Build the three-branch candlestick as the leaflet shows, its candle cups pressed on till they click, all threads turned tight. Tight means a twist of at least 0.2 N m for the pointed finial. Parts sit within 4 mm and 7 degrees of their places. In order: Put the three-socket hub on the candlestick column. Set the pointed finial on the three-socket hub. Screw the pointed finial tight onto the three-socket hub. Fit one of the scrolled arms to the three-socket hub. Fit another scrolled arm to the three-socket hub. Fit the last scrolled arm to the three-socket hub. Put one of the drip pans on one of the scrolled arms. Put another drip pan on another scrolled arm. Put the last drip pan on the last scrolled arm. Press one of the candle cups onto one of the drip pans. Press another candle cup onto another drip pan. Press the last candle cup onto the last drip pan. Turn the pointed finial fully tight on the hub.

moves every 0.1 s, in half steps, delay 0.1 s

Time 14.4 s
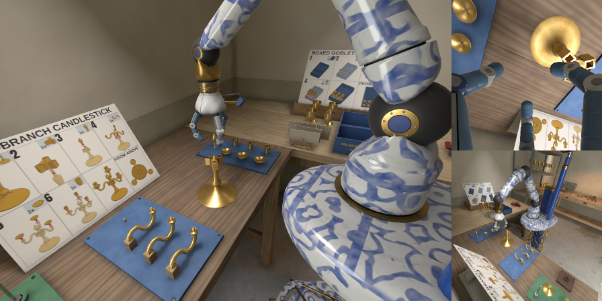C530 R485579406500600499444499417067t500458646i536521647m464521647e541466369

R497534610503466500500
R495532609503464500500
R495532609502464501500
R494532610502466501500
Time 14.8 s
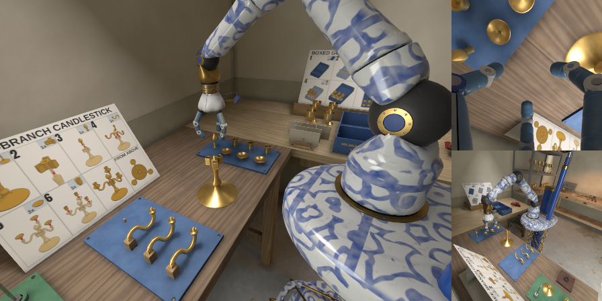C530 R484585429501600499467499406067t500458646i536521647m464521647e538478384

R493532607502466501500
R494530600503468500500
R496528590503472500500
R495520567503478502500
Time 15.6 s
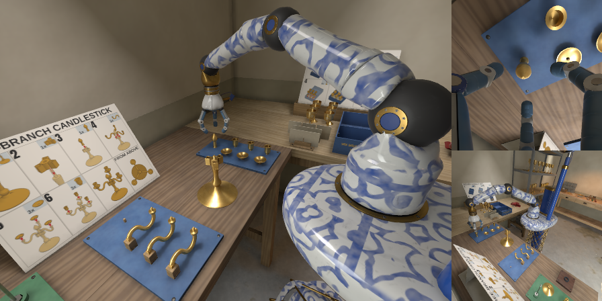C530 R482594459500600500499500400067t500458646i536521647m464521647e535504403

R500500500500500500500
hold
hold
R494512501t500502500i497498500m502498500
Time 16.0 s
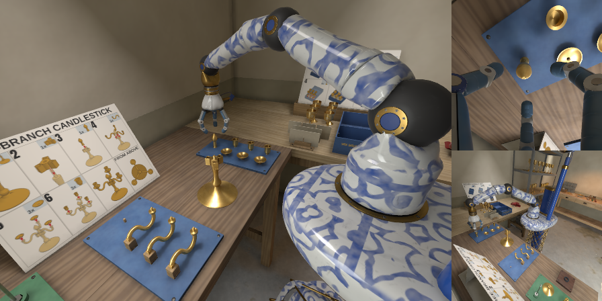C530 R482595459500600500499500400067t500458646i536521647m464521647e535504403

R492526501t500505500i495497500m504497500
R492540501
R494546501t500504500i495497500m505497500
R497540500t500504500i495497500m505497500
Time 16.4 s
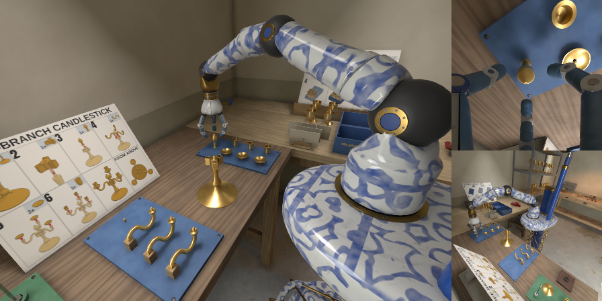C530 R481601459500600499499499400059t500463646i532519647m467519647e533508403

R497528500t500504500i495497500m505497500
R500514500t500504500i495497500m505497500
Rt500504500i495497500m505497500
R500500500t500504500i495497500m505497500
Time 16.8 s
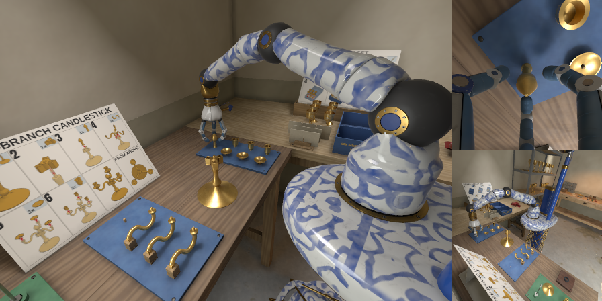C530 R481606459500600500499500400047t500467646i527516647m473515647e532512404

Rt500504500i495497500m505497500
Rt500504501i495497500m505497500
Rt500504501i495497500m505497500
Rt500505500i495497500m505497500
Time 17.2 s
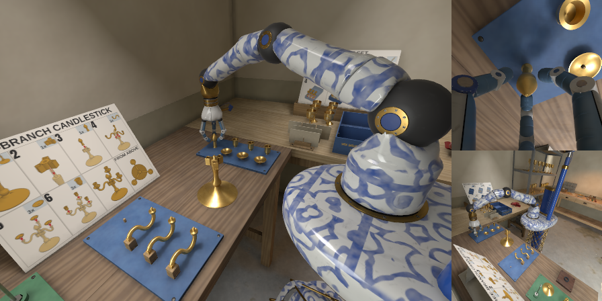C530 R481606459500600500499500400035t500472647i521512647m479512647e532512404

Rt500506500i495497500m505497500
Rt500506500i495497500m505497500
Rt500506500i495497500m505497500
Rt500506499i500500499m501500499
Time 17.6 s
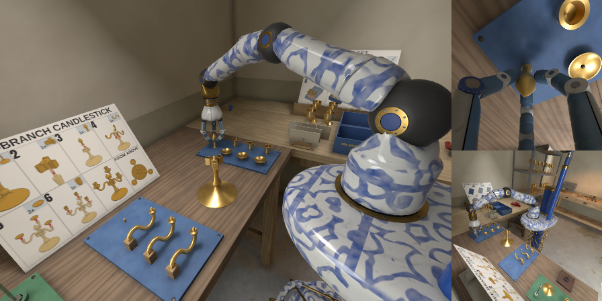C530 R481606459500600500499500400024t500478647i517510647m484509647e532512404

Rt500506497i491495495m508496495
Rt500511494i483490490m516491490
Rt500516492i477486486m522487487
Ri478487487m521488488
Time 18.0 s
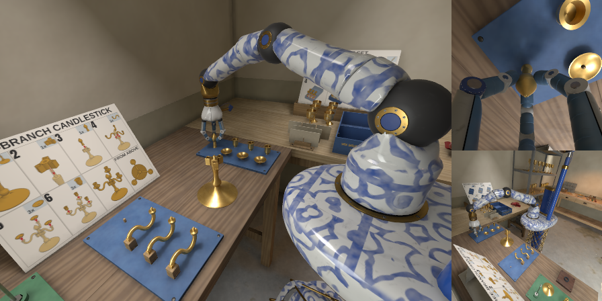C530 R481606459500600500499500400021t500480646i516509647m485509646e532512404

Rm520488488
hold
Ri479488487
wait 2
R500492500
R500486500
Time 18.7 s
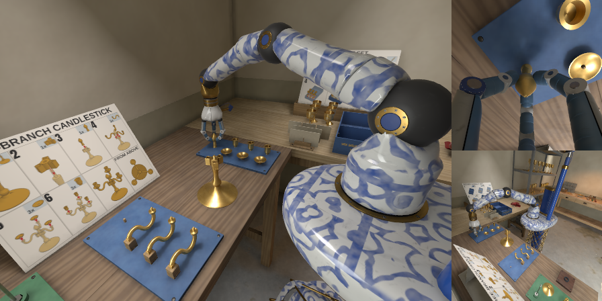C530 R481606459500600500499500400020t500480646i515509646m485508646e532512404

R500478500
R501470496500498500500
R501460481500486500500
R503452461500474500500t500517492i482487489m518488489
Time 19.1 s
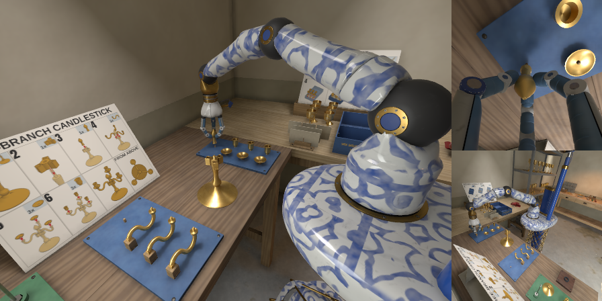C530 R480601458500600500501500400019t500480647i513510646m486509646e533509404

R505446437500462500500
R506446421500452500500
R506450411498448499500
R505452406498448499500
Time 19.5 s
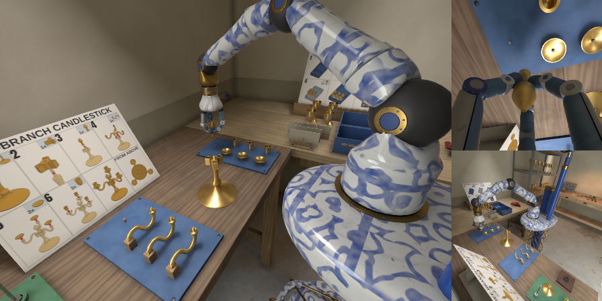C530 R481590445499600501530501405007t500485645i507506643m492505643e537494398

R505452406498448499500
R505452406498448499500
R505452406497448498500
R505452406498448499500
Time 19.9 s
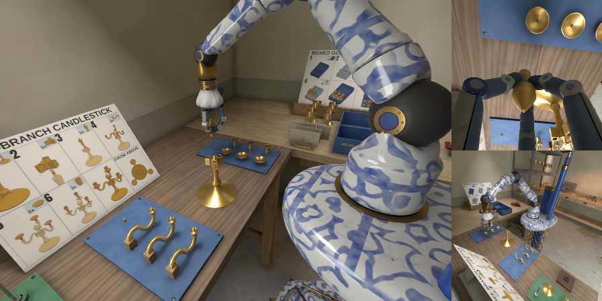C530 R483581425499600501563501423007t500485645i507506643m492505643e543479389

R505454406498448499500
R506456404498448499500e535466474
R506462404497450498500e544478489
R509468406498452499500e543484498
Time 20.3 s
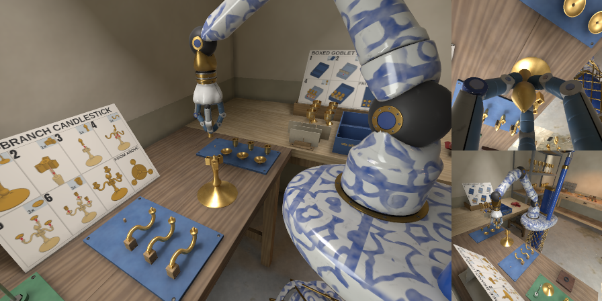C530 R484571405500600501587501451007t500485645i507506643m492505643e550469380

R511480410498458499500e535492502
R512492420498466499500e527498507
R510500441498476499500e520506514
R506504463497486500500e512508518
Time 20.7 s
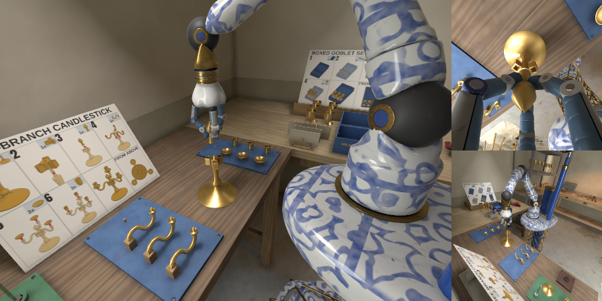C530 R486568387500600501598500478007t500485645i507506643m492505643e558467379

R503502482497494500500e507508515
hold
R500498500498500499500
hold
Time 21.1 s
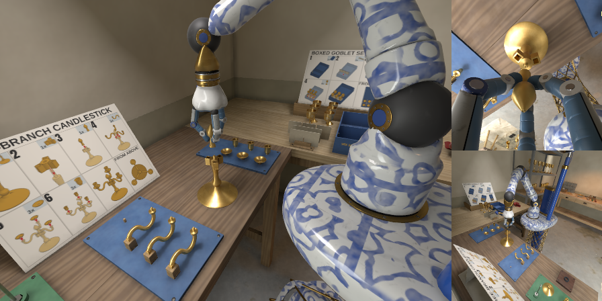C530 R487568384500600500598500482007t500485645i507506643m492505643e560468382

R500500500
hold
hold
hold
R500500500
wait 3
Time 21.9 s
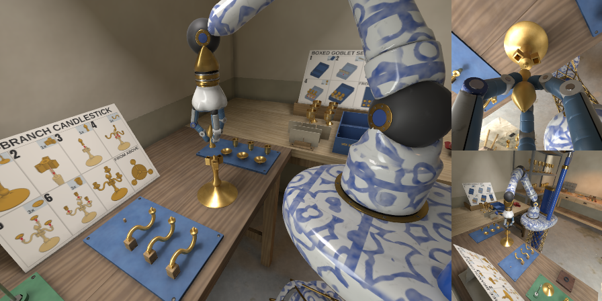C530 R487569384500600500598500482007t500485645i507506643m492505643e559468382

R503514500e500508514
R503526500e499518526
R503528500e497518522
R502522497e496512512
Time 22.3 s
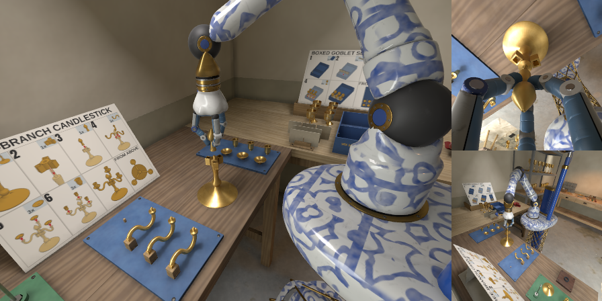C530 R487572384500600500598500482007t500485645i507506643m492505643e559470385

R502512497
R500504500
hold
hold
hold
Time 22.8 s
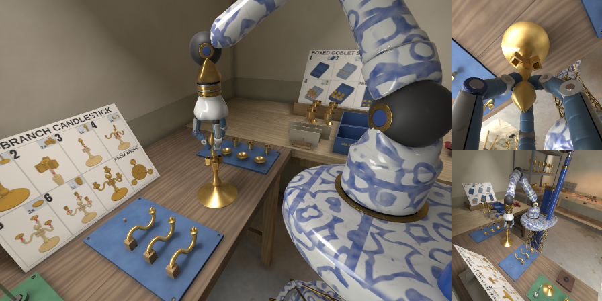C530 R488575383500600500598500482007t500485645i507506643m492505643e558472387

R500502500t500513493m512491492
R500504500
R500508500
R500510500
R500510500
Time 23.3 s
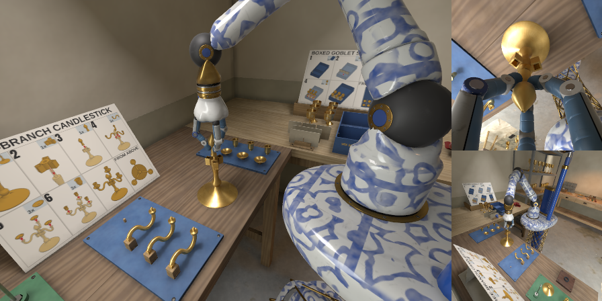C530 R487576383500600500598500482007t500485645i507506643m492505643e558472387

R500510500
R501506498
R500498500
hold
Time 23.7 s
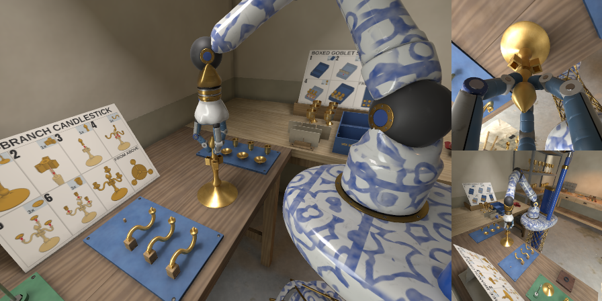C530 R488577384500600500598500482006t500485645i507506643m492505643e557473388

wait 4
Rt500508497i493494496m507494496
R500500497t500501499i499499499m501499499
Rt500499500i501500500m499500500
Rt500499500i501501500m499501500
Rt500498500i501501500m498501500
R500500500t500498500i502501500m498501500
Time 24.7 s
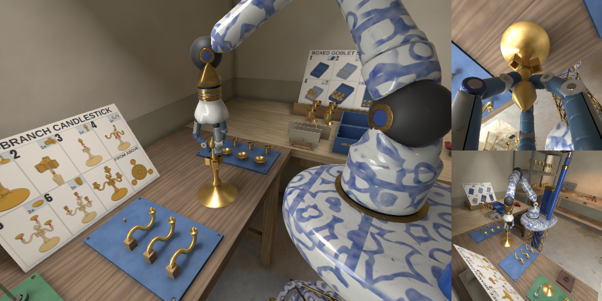C530 R488577383500600500598500482010t500483645i509507644m491506644e557472387

Rt500492500i509505501m491505501
Rt500493501i513506502m490505502
Ri510505502m490505502
Rt500498501i506502502m494503502
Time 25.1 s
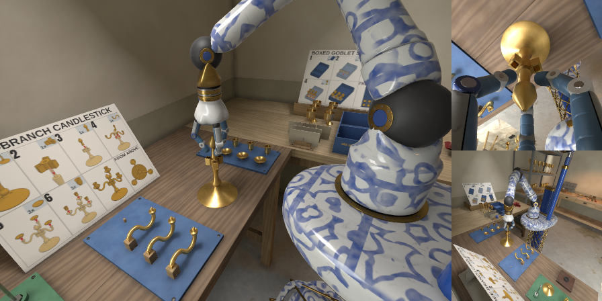C530 R488577383500600500598500482028t500476646i518512645m483510645e557472387

R500496500m496502501
R497484500m498501501
R497474500t500499500
R497472500
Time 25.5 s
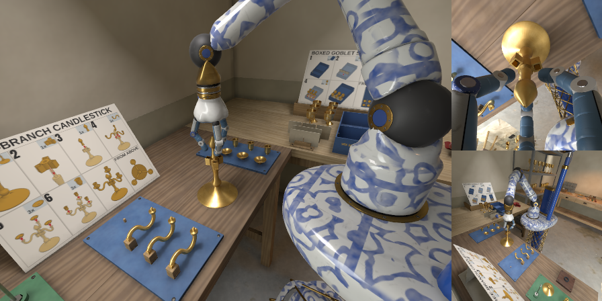C530 R487575383500600500598500482035t500475646i522513647m478513646e558472387

R497480500
R497490500
hold
hold
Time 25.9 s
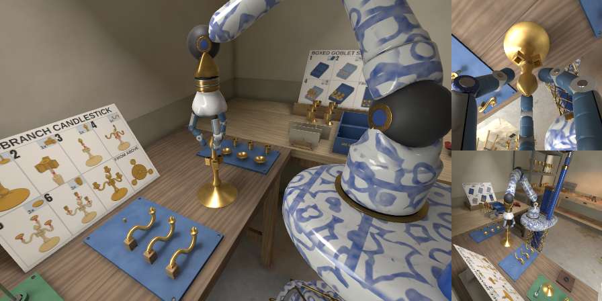C530 R487572383500600500598500482035t500474646i522513647m478513647e559471386

Rt500501500i499499500m501499500
R500500500500502500500t500504500i496498500m504497500
R500500500500504500500
R500498500502506501500t500504500i496498500m504498500
R500498500502514501500t500504500i496497500m504498500
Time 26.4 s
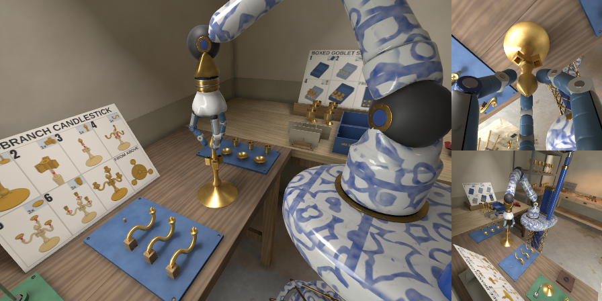C530 R487572384500600500598500480028t500477646i519511647m481511647e559471386

R501500498500526500500t500504500i496497500m504498500
R500500500500548500500t500504500i499500500m505498500
R500500500499572502500t500501499i496499498m503498498
R500500500499592502500t500506497i489496495m508495495
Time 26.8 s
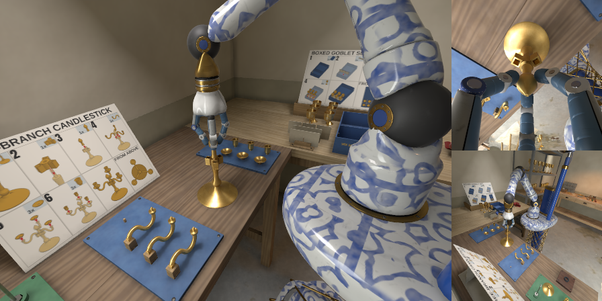C530 R487572384500600500589500455024t500480647i518509647m484510647e558469383

R500500500500606500500t500510495i483492491m512491492
R500498500500610500500t500512495i483492491m514491492
R500498500502612501500t500511495i484492492
R501496498500612503500m513492493
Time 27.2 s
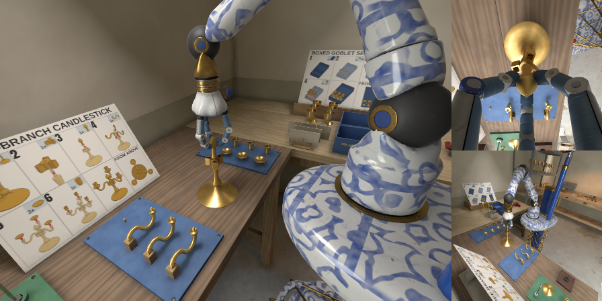C530 R487572384500600500533500406021t500481646i517509646m485509646e555465376

R501496498499612502500
R501498498499612502500
R500496500500612500500
R501496498500612500500
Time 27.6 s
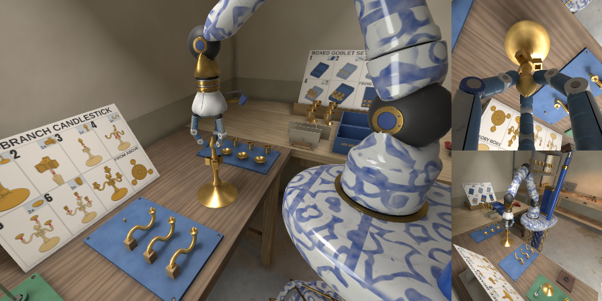C530 R487572384500600500453500412021t500481646i516508646m484509646e552462369

R501496498500612500500
R501496498502610501500
R501496498500612503500
R501496498499612502500
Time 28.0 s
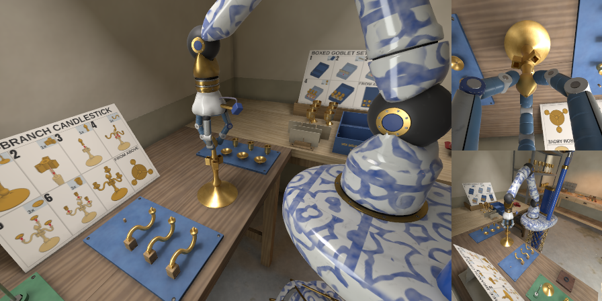C530 R487572384500600500401500484021t500481646i516509646m484509646e549461363

R501496498499612502500
R500496497500612500500
R500496497500612500500
R500496497499612502500
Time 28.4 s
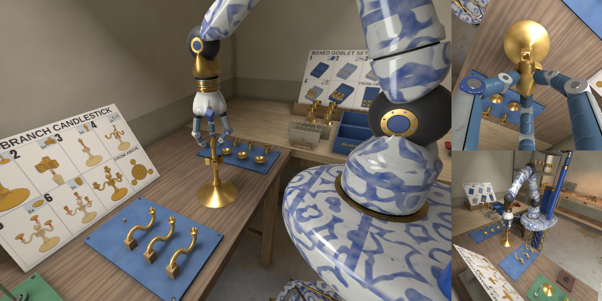C530 R487572384500600500415500553021t500481646i516509646m484509646e548460360

R500496497500612503500
R500496497502612501500
R500496497500612500500i486491492m515491492
R500496497499610502500
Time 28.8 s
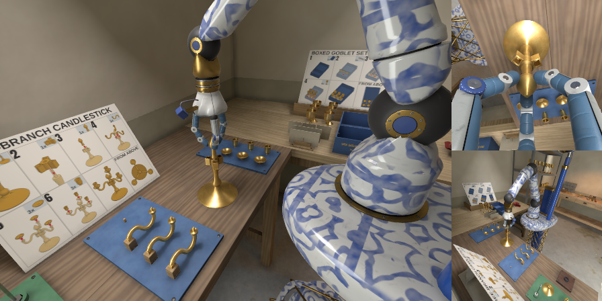C530 R487572384500600500481500598021t500481646i516509646m484509646e546460357

R500496497500612503500
R500496497502612501500
R500496497500612500500
R500496497499612502500e497500493
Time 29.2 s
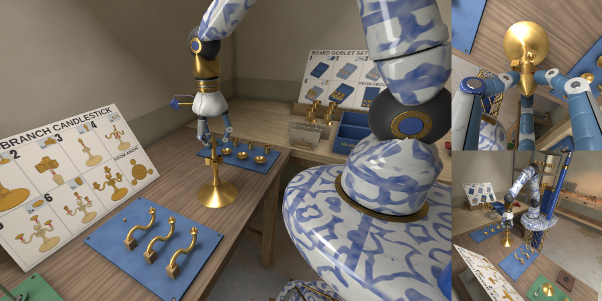C530 R487572384500600500558500581021t500482646i516509647m484510646e544460353

R500496497499612502500
R500496497500612500500
R500496497500608500500
R498496499502588501500
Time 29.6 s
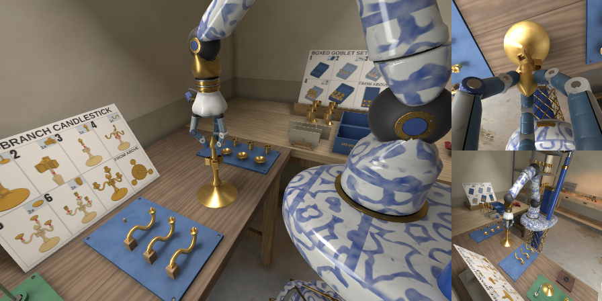C530 R487572384500600500599500513021t500481646i517509647m485510646e543460352

R498496499502564501500
R500496497500534500500
Ri484492492m512490493
hold
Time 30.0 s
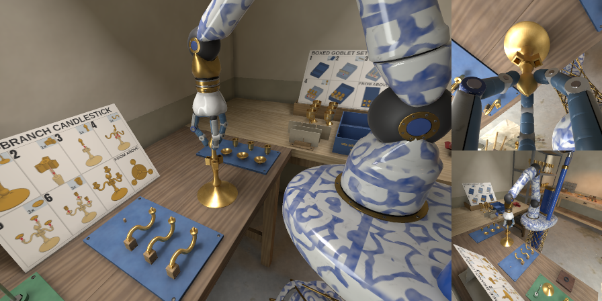C530 R487572384500600500596500473021t500481646i517508647m485509646e542460350

hold
Rt500505498i491496497m506495497
R500496500500494500500t500501500i500499500m501500500
R500496500500484500500t500499500i501500500m499501500
R500498500500472500500t500498500i501500500m499501500
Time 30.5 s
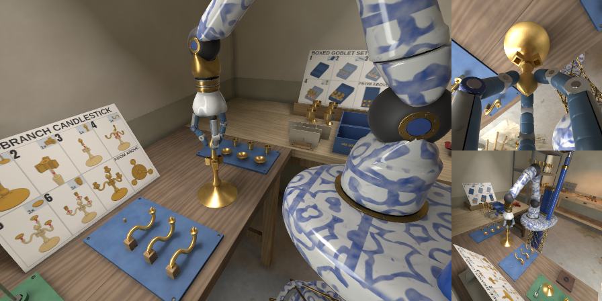C530 R487572384500600500597500474022t500481646i518509647m485510647e542460350

R500498500500450500500t500498499i501500499m499501499
R500500500500428500500t500497499i502501499m498501499
R500500500500408500500t500498500i503501499m497502500
R500500500501396498500m498501500
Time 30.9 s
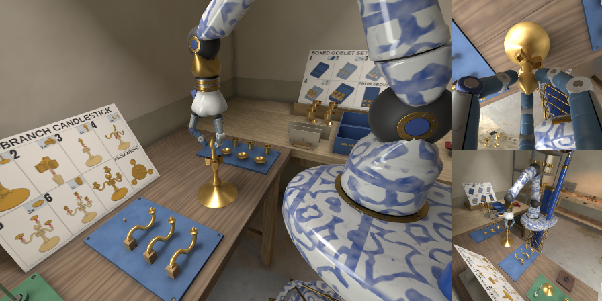C530 R487572384500600500600500509027t500478646i520510647m483511646e543460351

R502500501501390498500i502501500m497501500
R502500501501388498500t500499500i500501500m498501500
R502500501498388499500m498501500
R500498500498390499500t500498501
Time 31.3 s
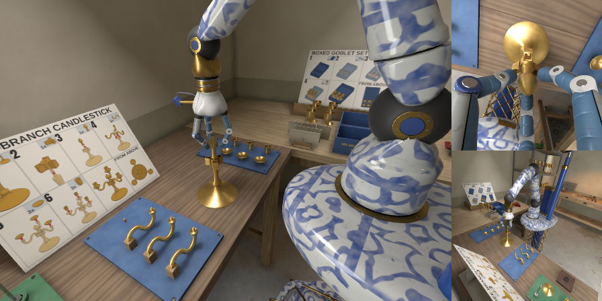C530 R487572384500600501564499577032t500477646i522511647m480512646e544460353

R500500500500390500500
R500500500501388498500i500501500
R500500500501388498500
R500500500498390499500e511502522
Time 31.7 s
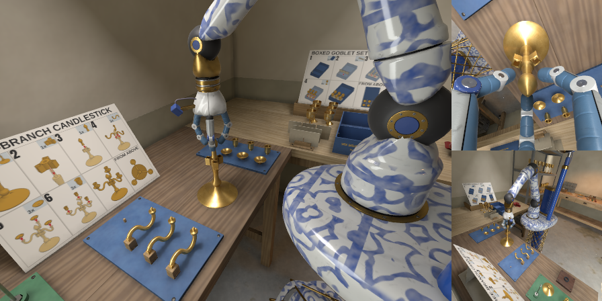C530 R487572384500600500488500599034t500475647i522512647m479513646e546460356

R502500501498390499500
R500500503501390498500
R500500500501388498500
R500500500501388498500
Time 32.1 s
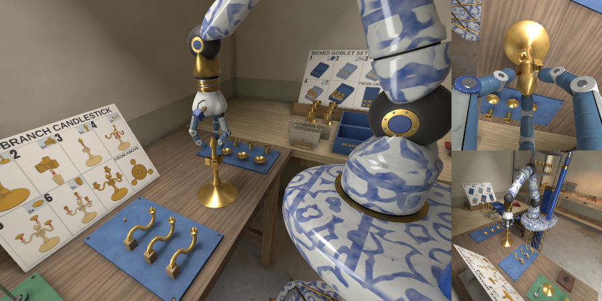C530 R487572384500600501414500551034t500475647i522513647m479513646e548460360

R500500500498388499500
R500500500498390499500
R500500500501390498500
R500500500501390498500
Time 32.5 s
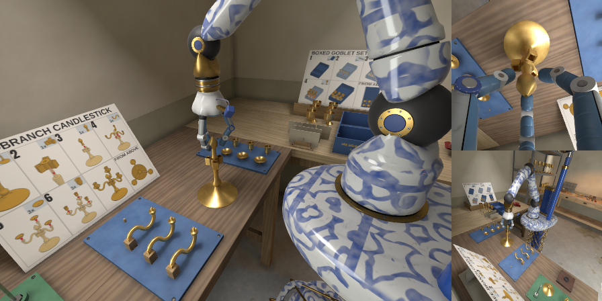C530 R487572384500600500402500483034t500475647i522513647m479513646e549461363

R500500500501388498500e512508528
R500498500498388499500
R502500501498390499500
R500500500500390500500
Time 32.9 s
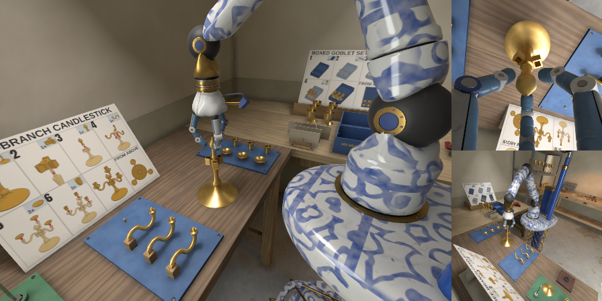C530 R487572384500600500445500416034t500475647i522513647m479513646e552462368

R500500500501388498500
R500500500501388498500
R500500500501390498500
R500500500500390500500
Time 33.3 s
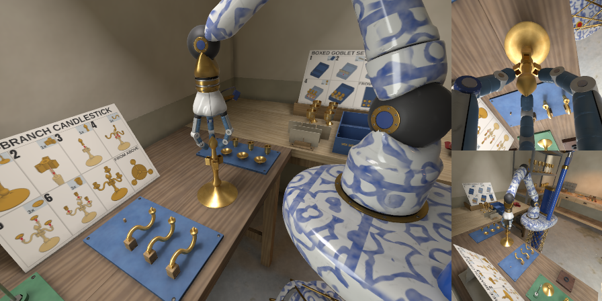C530 R487572384500600500523500403034t500475647i522513647m479513646e554464374

R500500500498388499500
R500500500500388497500
R500502500501390498500e517528546
R500502500500394500500e523544565
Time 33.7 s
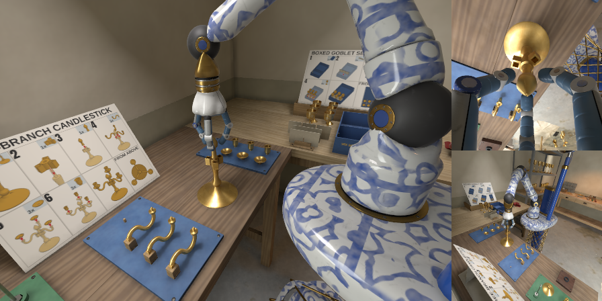C530 R487572384500600500587500451034t500475647i522513647m479513646e557468382

R502500501498412499500e525556573
R500500500498436499500e522574581
R500502500500468500500
R499502502500490500500
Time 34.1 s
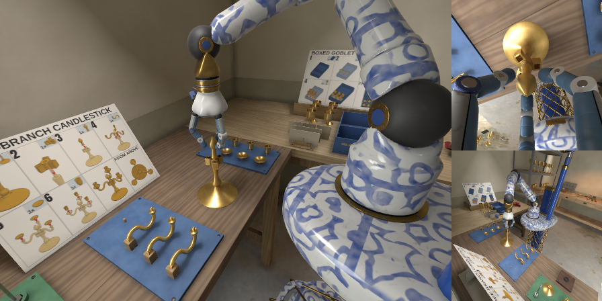C530 R487572383500600500599500513034t500475647i522513647m479513646e562480396

hold
hold
R500500500500502500500t500504500i497498500m501499501
R501498498500504500500t500506500i496497500m503498501
